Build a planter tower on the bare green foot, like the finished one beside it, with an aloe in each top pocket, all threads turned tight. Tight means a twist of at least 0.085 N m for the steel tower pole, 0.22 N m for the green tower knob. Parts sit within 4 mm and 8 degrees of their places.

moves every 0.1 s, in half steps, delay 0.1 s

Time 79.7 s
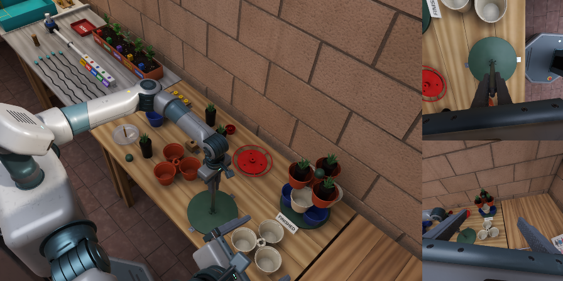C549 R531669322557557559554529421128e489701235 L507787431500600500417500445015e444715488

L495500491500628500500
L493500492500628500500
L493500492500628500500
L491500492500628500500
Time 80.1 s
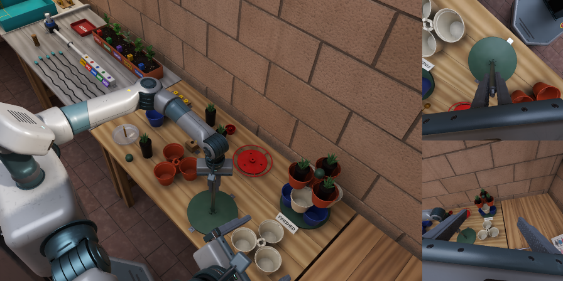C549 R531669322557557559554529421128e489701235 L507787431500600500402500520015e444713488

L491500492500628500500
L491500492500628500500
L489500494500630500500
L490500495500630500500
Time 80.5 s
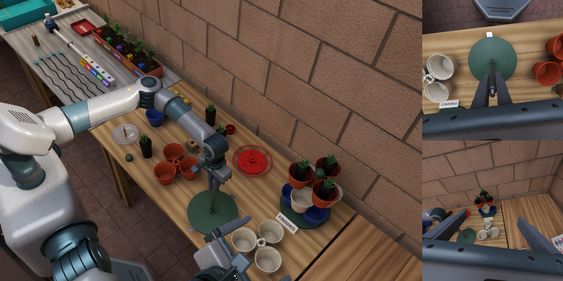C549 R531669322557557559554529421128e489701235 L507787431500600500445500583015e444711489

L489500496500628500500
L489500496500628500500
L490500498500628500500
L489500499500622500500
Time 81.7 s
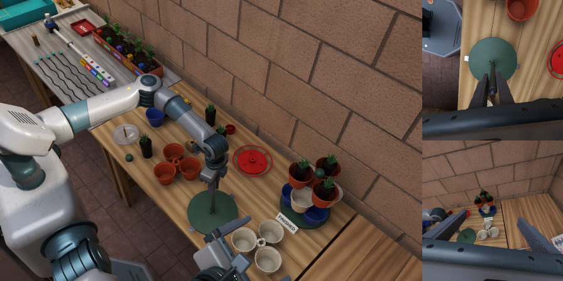C549 R531669322557557559554529421128e489701235 L507788431500600500542500591027e444710489

L498496501500370500500
L500498500500368500500
L500498500500368500500
L499498498500368500500
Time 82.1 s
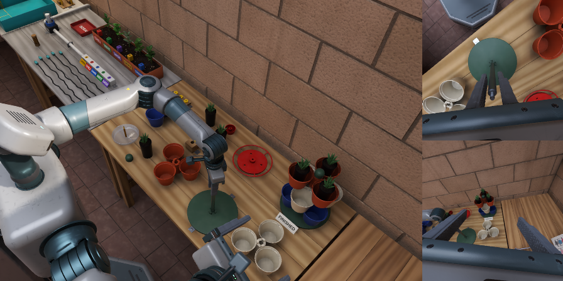C549 R531669322557557559554529421128e489701235 L507788431500600500464500593027e444711489

L497498500500368500500
L497498500500366500500e503506495
L497498500500366500500
L498498501499366498500
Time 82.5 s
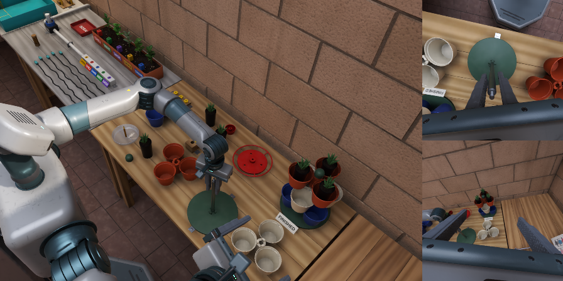C549 R531669322557557559554529421128e489701235 L507788431500600500407500537027e444713488

L497498500499368498500
L498498501500368500500
L497498500500368500500
L497498500500368500500
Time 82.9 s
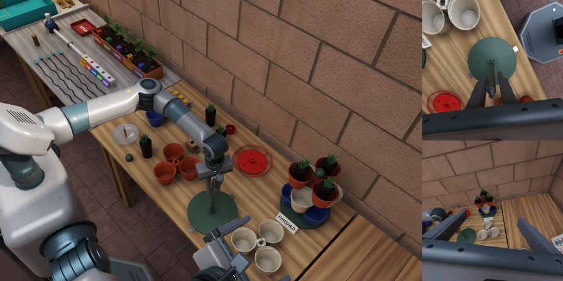C549 R531669322557557559554529421128e489701235 L507788431500600500410500457027e444714489

L497498500500368500500
L498498501500368500500
L498498501502366499500
L499498498502366499500
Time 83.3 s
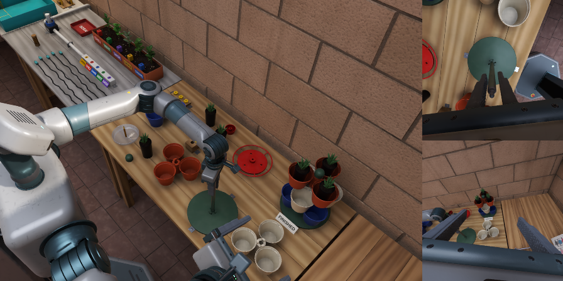C549 R531669322557557559554529421128e489701235 L507788431500600500470500405027e444717488

L499498498500368500500
L497498500500368500500
L497498500500368500500e502510496
L497498500500368500500
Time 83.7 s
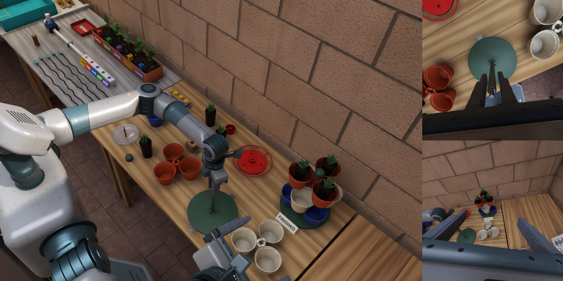C549 R531669322557557559554529421128e489701235 L507788431500600500559500419027e443720488

L497498500500368500500
L498498501500366500500
L498498501500366500500
L497498500500368500500
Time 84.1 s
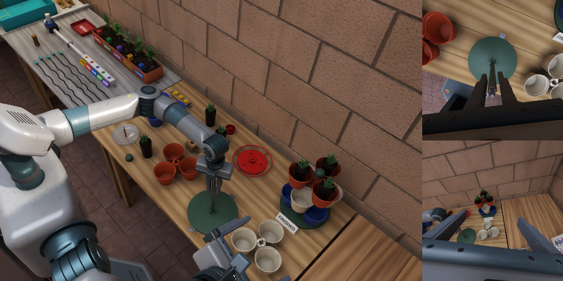C549 R531669322557557559554529421128e489701235 L507788431500600500599500488027e443723487

L497496500502382499473
L497498500502458499500
L497498500500546500500
L497498500500608500500
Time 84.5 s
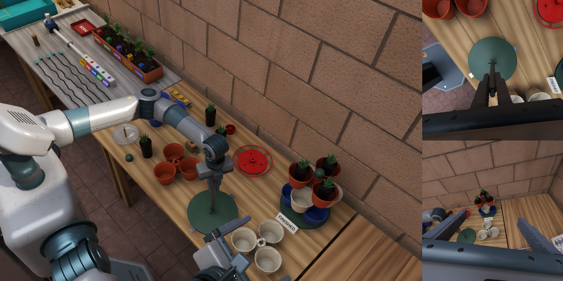C549 R531669322557557559554529421128e489701235 L507787431500600500598500522015e443724487

L497498500500630500500
L497498500500634500500
L497498500500634500500
L497498500500632500500
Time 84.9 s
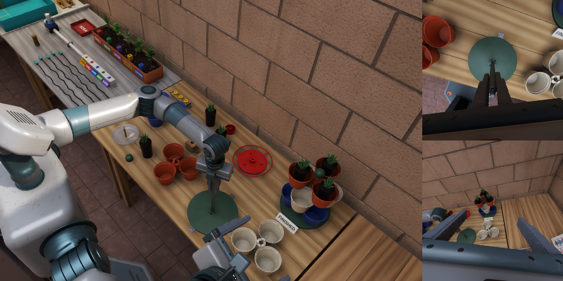C549 R531669322557557559554529421128e489701235 L507787431500600500588500453015e443721487

L499498498500632500500
L499498498500634500500
L499498498500634500500
L499498498500634500500
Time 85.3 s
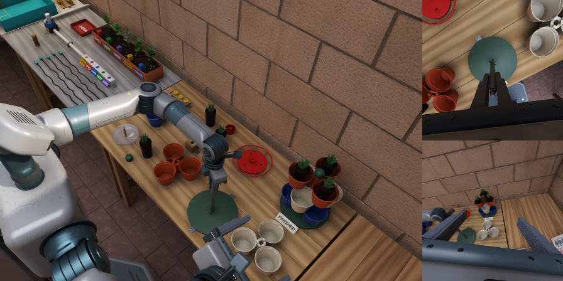C549 R531669322557557559554529421128e489701235 L507787431500600500516500401015e444718488

L500498497500634500500
L500498497500634500500
L500498497500634500500
L499498496500634500500
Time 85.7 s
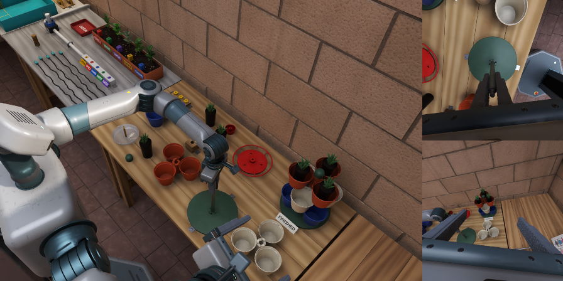C549 R531669322557557559554529421128e489701235 L507788431500600500438500422015e444715488

L499498496500632500500
L499498496500632500500
L499498496500634500500
L498498494500634500500
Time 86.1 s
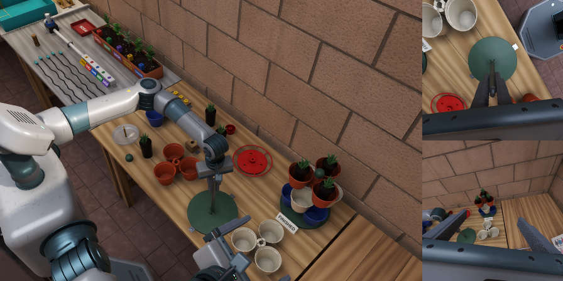C549 R531669322557557559554529421128e489701235 L507788431500600500400500492015e444713488

L498498494500634500500
L498498494500634500500
L498498494500634500500
L496498495500634500500
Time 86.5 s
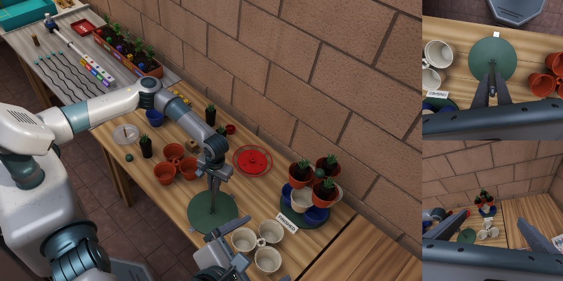C549 R531669322557557559554529421128e489701235 L508788431500600500427500568015e444712488

L496498495500634500500
L496498495500634500500
L496498495500634500500
L495498497500634500500
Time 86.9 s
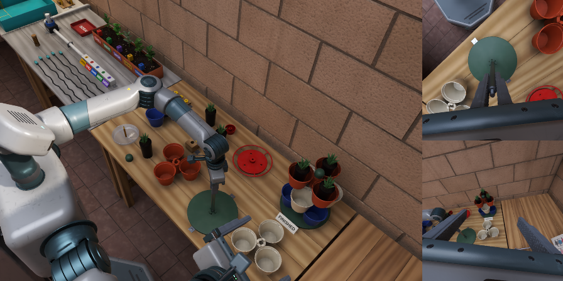C549 R531669322557557559554529421128e489701235 L508788431500600500501500600015e445710488

L495498497500626500500
L495498497500588500500
L496498498500544500500
hold
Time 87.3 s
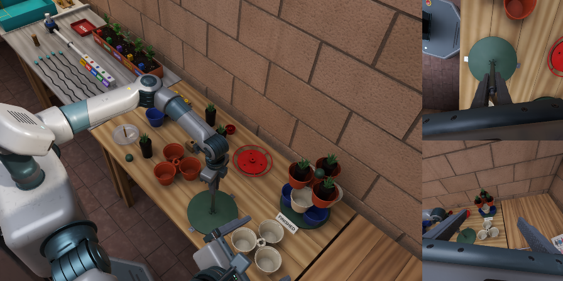C549 R531669322557557559554529421128e489701235 L508788431500600500556500583015e445710488

hold
hold
L496498498500454500512
L496498498500408500500
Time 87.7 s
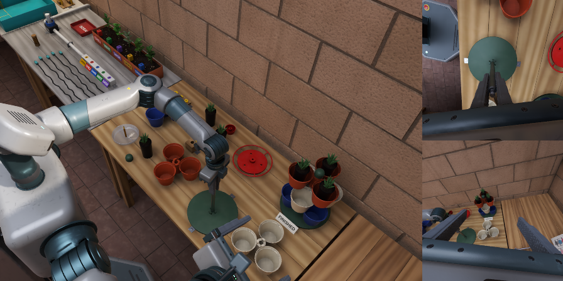C549 R531669322557557559554529421128e489701235 L508788431500600500556500583018e445710488

L497498500500374500500
L496498501500366500500
L497498503500366500500
L497498503500366500500
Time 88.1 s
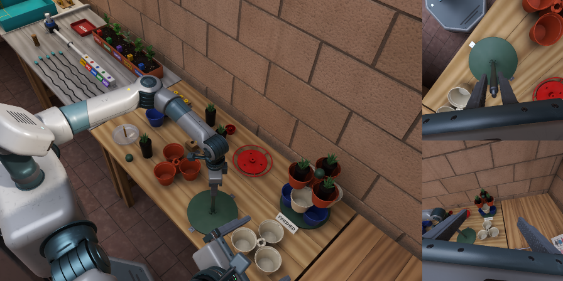C549 R531669322557557559554529421128e489701235 L507788431500600500486500599027e445711488

L497498500500366500500
L497498500500366500500
L497500500500368500500
L497500500499368498500e500502500
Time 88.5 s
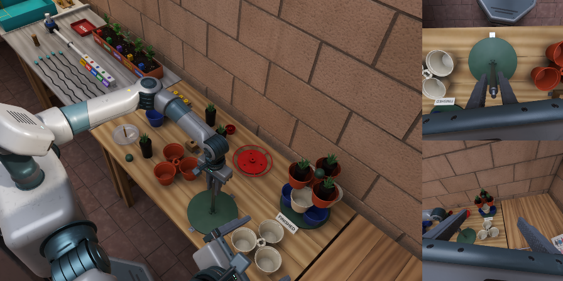C549 R531669322557557559554529421128e489701235 L507788431500600500417500556027e445712488

L497498500499366498500
L497496500500366500500
L497498500500366500500
L497498500500366500500
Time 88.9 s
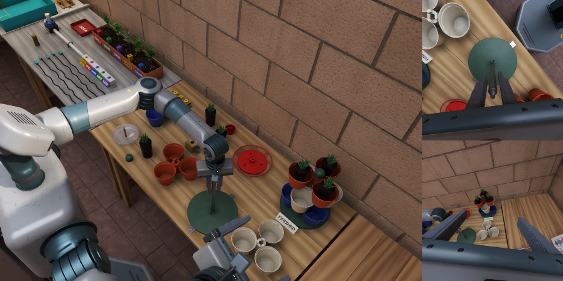C549 R531669322557557559554529421128e489701235 L507788431500600500406500467027e444713488

L498498501500366500500
L497498503500366500500
L496498501502368499500
L496498501502368499500
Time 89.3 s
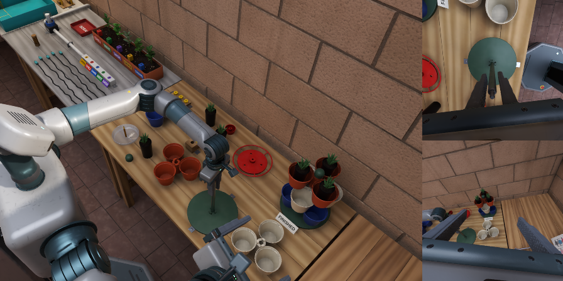C549 R531669322557557559554529421128e489701235 L507788431500600500461500408027e444715488

L497498500500366500500
L497498500500366500500
L498498501500366500500
L497498500502366499500
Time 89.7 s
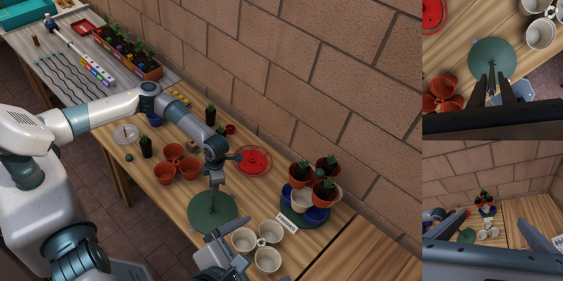C549 R531669322557557559554529421128e489701235 L507788431500600500531500405027e444717488

L497498500502366499500
L497500500500368500500
L497498500499368498500
L498498501500366500500
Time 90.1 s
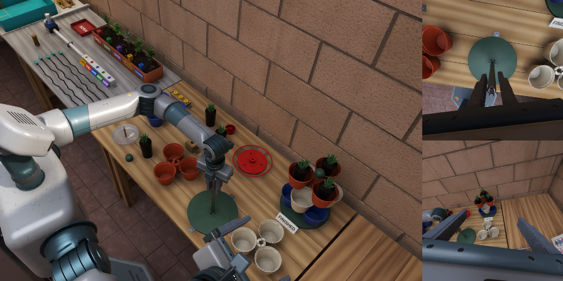C549 R531669322557557559554529421128e489701235 L507788431500600500595500468027e443721487

L496498501500366500500
L497498500500382500473
L497498500500458500500
L497498500500546500500
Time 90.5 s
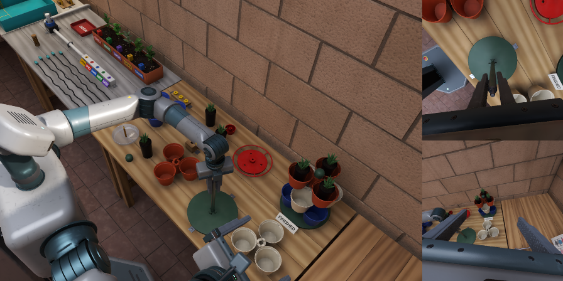C549 R531669322557557559554529421128e489701235 L507788431500600500594500533015e443723487

L496498501500608500500
L496500501500628500500
L498500501500632500500
L498500501502634499500
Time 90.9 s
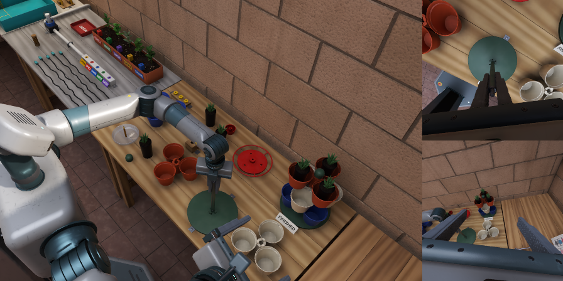C549 R531669322557557559554529421128e489701235 L507788431500600500593500464015e443721488

L498500501500634500500
L500500500500634500500
L500500500500632500500
L500500500500634500500
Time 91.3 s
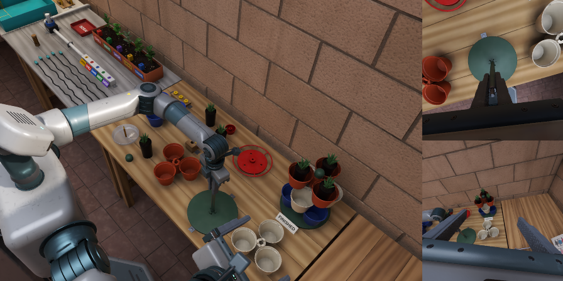C549 R530669322557557559554529421128e489701235 L507788431500600500537500407015e444718488

R497498500 L502500499500634500500
L502500499500634500500
L500500497500634500500
L500500497500634500500
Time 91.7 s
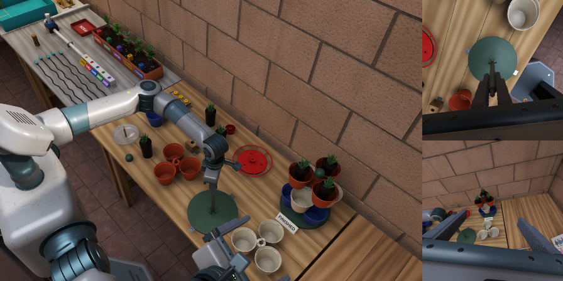C549 R530669322557557559554529421128e489701235 L507788431500600500466500406015e444716488

L502500496500634500500
L500500494500634500500
L500500494500634500500
L499500493500634500500
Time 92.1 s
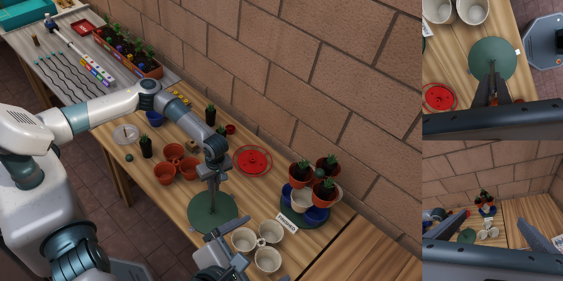C549 R531669322557557559554529421128e489701235 L507788432500600500404500471015e444714488

L498500494500634500500
L498500494500634500500
L496500493500634500500
L496500493500634500500
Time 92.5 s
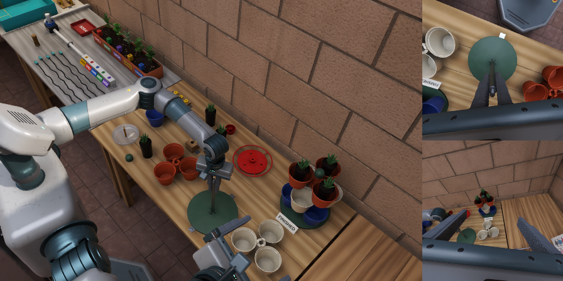C549 R531669322557557559554529421128e489701235 L508788432500600500409500542015e444712488

L496500493500634500500
L495500494500634500500
L495500494500634500500
L493500495500634500500
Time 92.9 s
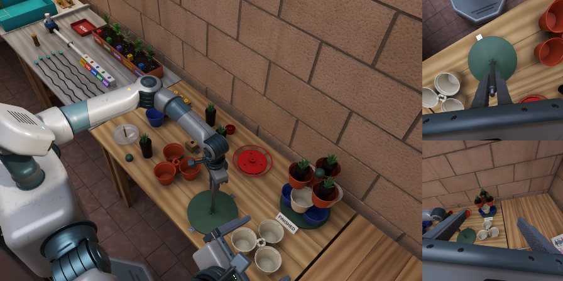C549 R531669322557557559554529421128e489701235 L508788431501600500480500598015e445711488

L495500497500634500500
L495500497500626500500
L495500497500588500500
hold
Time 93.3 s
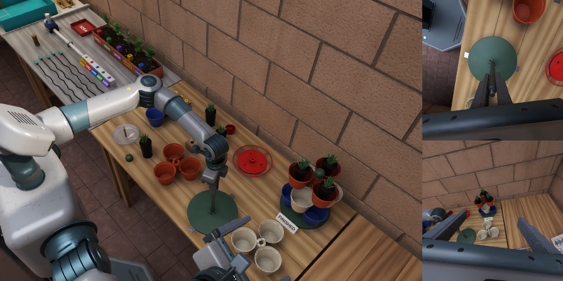C549 R531669321557557559554529421128e489701235 L508788431500600500552500586015e445710488

hold
hold
hold
L494500500500454500512
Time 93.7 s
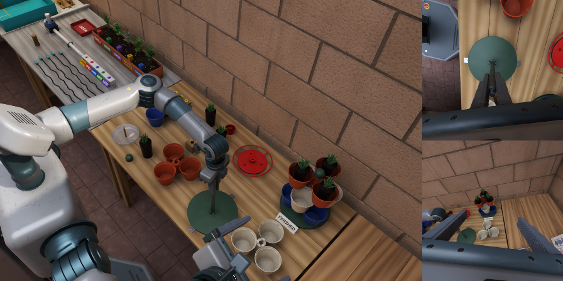C549 R531669322557557559554529421128e489701235 L508788431500600500556500583015e445710488

L494500500500408500500
L494500500500376500500
L497498500500368500500
L497498500500366500500
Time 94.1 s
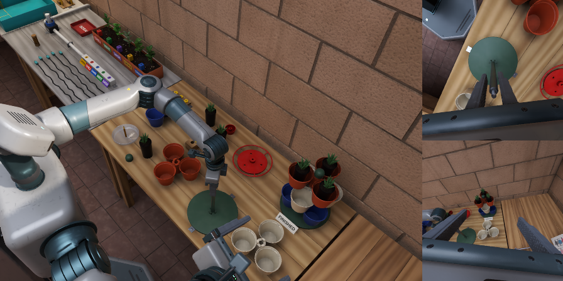C549 R530669321557557559554529421128e489701235 L507788431500600500506500600027e445711488

L497498500500366500500
L497498500500366500500
L497498500500366500500
L497498500499366498500
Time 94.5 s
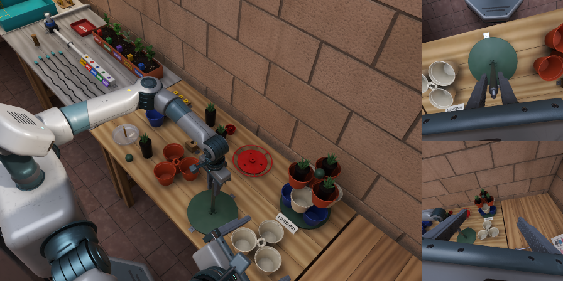C549 R531669322557557559554529421128e489701235 L507788431500600500430500572027e445712488

L497498500499368498500e500502500
L497498503500368500500
L497498503500368500500
L497498500500366500500
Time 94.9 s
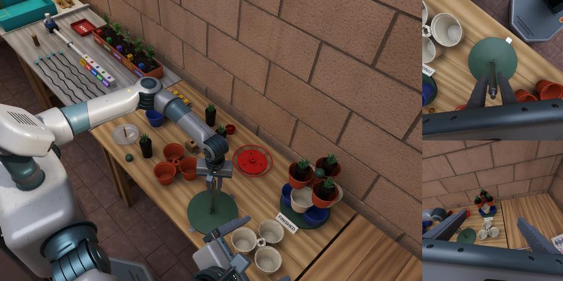C549 R531669322557557559554529421128e489701235 L507788431500600500401500487027e444713488

L497498500500366500500
L497498500500366500500
L497498500499368498500
L497498500500368497500
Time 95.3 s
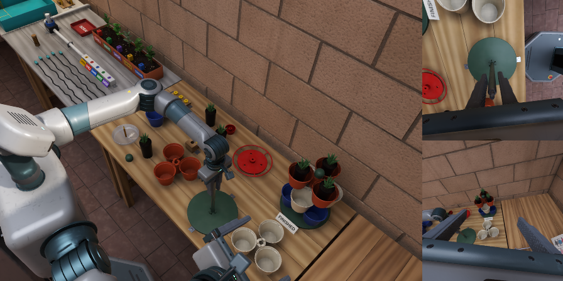C549 R531669321557557559554529421128e489701235 L507788431500600500442500418027e444715488

L497498503502366499500
L497498500500366500500
L497498500500366500500
L497498500500368500500
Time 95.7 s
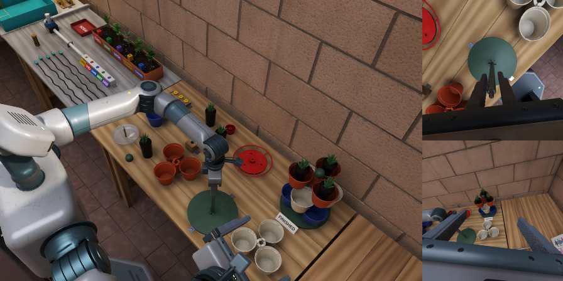C549 R531669321557557559554529421128e489701235 L507788431500600500521500402027e444717488

L498498501500368500500
L498498501500366500500
L496498501500366500500
L496498501500366500500
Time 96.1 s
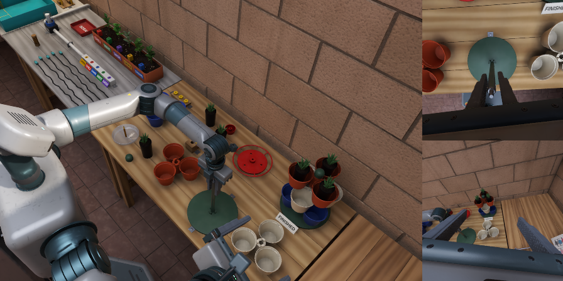C549 R531669322557557559554529421128e489701235 L507788431500600500586500450027e444720488

L497498500500368500500
L497498500500368500500
L497500500500382500473
L497498500502458499500
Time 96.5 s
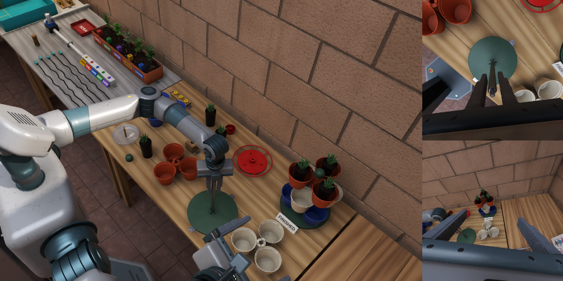C549 R531669322557557559554529421128e489701235 L507788431500600500598500519027e443723487

L497498500502546499500
L496498501500608500500
L496498501500628500500
L498498501502632499500
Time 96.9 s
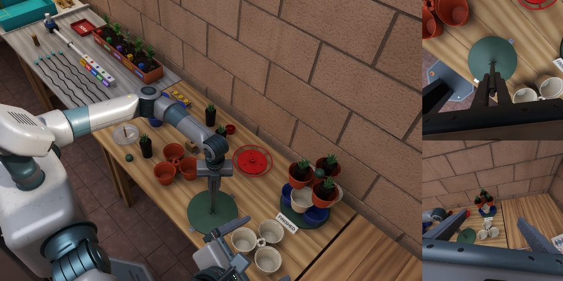C549 R531669321557557559554529421128e489701235 L507788431500600500599500483015e443722488

L498498501502634499500
L498498501502634499500
L500498500502634499500
L500498500500634500500
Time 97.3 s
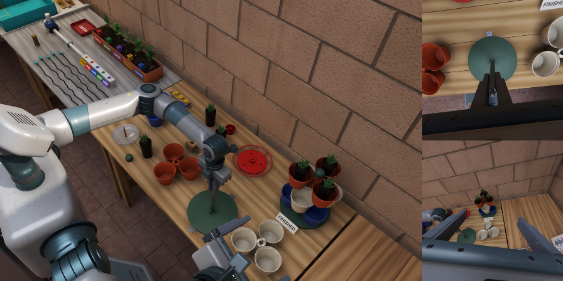C549 R530669322557557559554529421128e489701235 L507788431500600500563500422015e444720488

L500498500500634500500
L502498499499634498500
L502498499499632498500
L500498497499632498500
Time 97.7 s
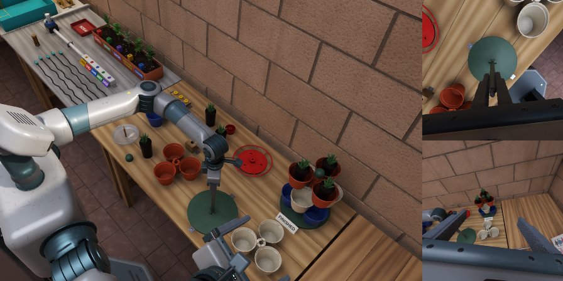C549 R530669322557557559554529421128e489701235 L507788431500600500475500403015e444716488

L502498496499634498500
L502498496499634498500
L500498494499634498500
L500498494499634498500
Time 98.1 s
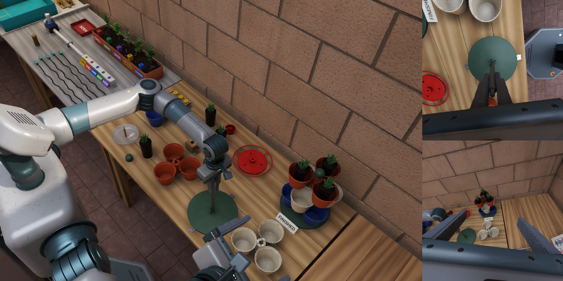C549 R531669322557557559554529421128e489701235 L507788432500600500417500444015e444715488

L499498493500634500500
L499498493500634500500
L498498494500634500500
L496498493500634500500
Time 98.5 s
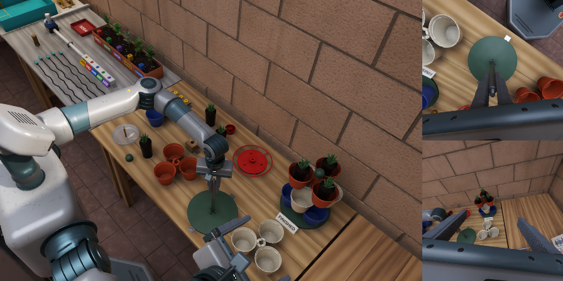C549 R531669322557557559554529421128e489701235 L507788432500600500406500533015e444713488

L496498493500634500500
L495498494500634500500
L495498494500634500500
L495498494500634500500
